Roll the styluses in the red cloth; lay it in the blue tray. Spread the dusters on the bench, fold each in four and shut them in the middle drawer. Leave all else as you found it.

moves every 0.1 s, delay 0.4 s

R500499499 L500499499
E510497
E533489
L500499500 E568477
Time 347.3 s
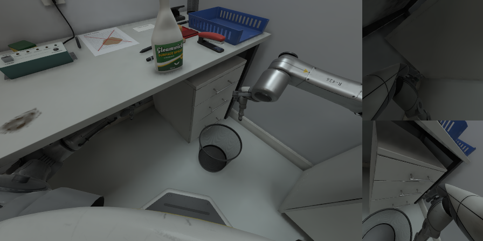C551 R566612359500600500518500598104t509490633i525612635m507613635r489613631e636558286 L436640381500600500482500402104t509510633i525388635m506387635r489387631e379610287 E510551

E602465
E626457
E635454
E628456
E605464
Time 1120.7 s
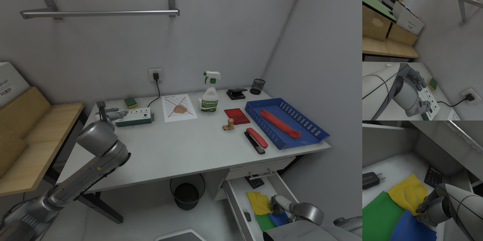C543 R641737304503599483481517597000t517542635i526556636m506557636r489552631e634610242 L433591362534536587594479472034t514475634i525425635m506424635r489423631e386619267 E489543

Rt502516495
R499499500t501509497i498496499m500500499r500505501
Rt499497499i499507500m501508499r500515501
R499499501t498489499i500511500m501515500r500518500
R500499501t498488499i500514499m500513500r500514500
R500500501i500510499m500507500
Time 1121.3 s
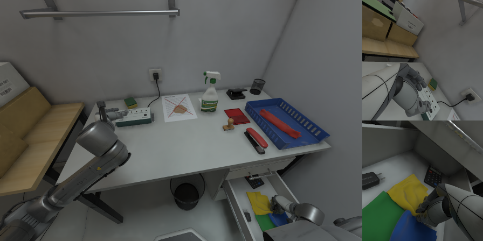C543 R641737304503599484482517597000t517542635i526556636m506557636r489552631e634610242 L433591362534536587594479472034t514475634i525425635m506424635r489423631e386619267 E489543

R500498501t500502500i500499499m500496499r500497500
R500491500501500500500t500501500i500499500m500498500r500499500
R501484499502500500500t500497500i500503500m500503500r500503500
R501481499502500500500
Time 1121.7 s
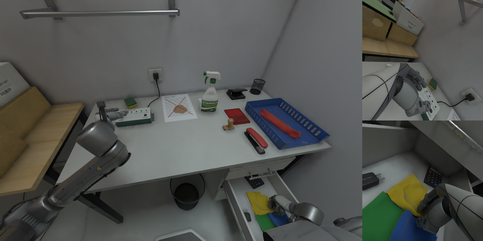C543 R641737304503599484482517597021t516532634i525568636m507571636r489570632e634610242 L433591362534536587594479472034t514475634i525425635m506424635r489423631e386619267 E489543

R499479498503500500500
R498473494505500499500t500499500m500501500
R498468489507500498500
R498465487508499497500
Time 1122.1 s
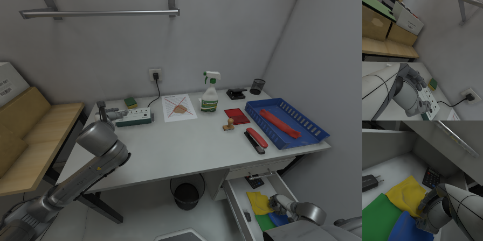C543 R641733304503599485482515597023t515531634i525570635m507571635r489571632e635609240 L433591362534536587594479472034t514475634i525425635m506424635r489423631e386619267 E489543

R498467488508499497500
R499479492
hold
R500499500501500500500
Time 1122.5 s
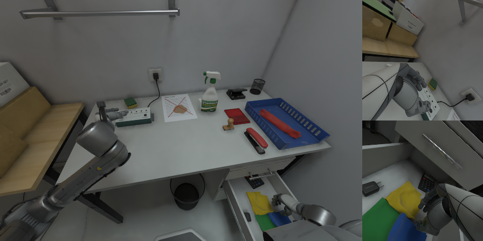C543 R641722302505600492482509598028t515529634i525573635m507573635r489573632e637604229 L433591362534536587594479472034t514475634i525425635m506424635r489423631e386619267 E489543

hold
hold
hold
R498496497
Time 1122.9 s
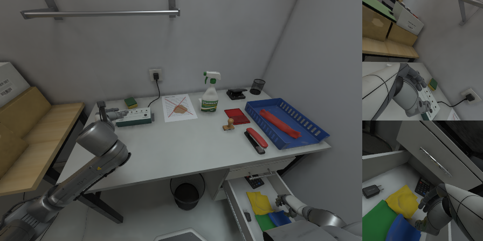C543 R641715300508600498481504598028t515529634i525573635m507573635r489573632e636601218 L433591362534536587594479472034t514475634i525425635m506424635r489423631e386619268 E489543

R495483487502498496500
R492467476504495491500
R491458469506494489500
R490458468506494489500 L499499498
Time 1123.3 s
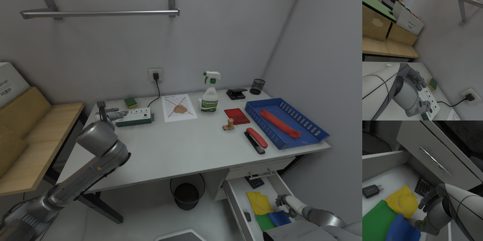C543 R641715300508600498481503598028t515529634i525573635m507573635r489573632e636601217 L433591362534536587594479472034t514475634i525425635m506424635r489423631e386619268 E489543

R489470465507496490500
R488482462508499491500
R488489458509501492500
R487490457510501492500
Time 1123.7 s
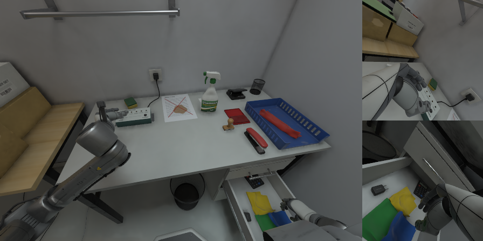C543 R638702291519598504475500597028t515529634i525573635m507573635r489573632e633596203 L433591362534536587594479472034t514475634i525425635m506424635r489423631e386619268 E489543

R487490458510500492500
R488493458509501491500
R490504462510503492500
R491516466511505494500
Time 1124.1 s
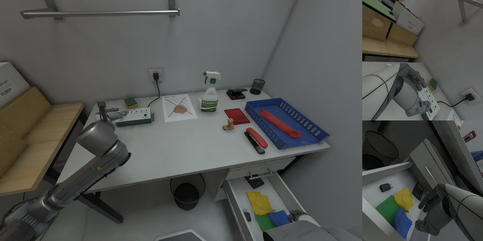C543 R634694276530594515474493596028t515529634i525573635m507573635r489573632e616596180 L433591362534536587594479472034t514475634i525425635m506424635r489423631e386619268 E489543

R491523469512506494500
R491525468512506494500
R490525468511506494500e447523512
R492526471511506495500e467518513
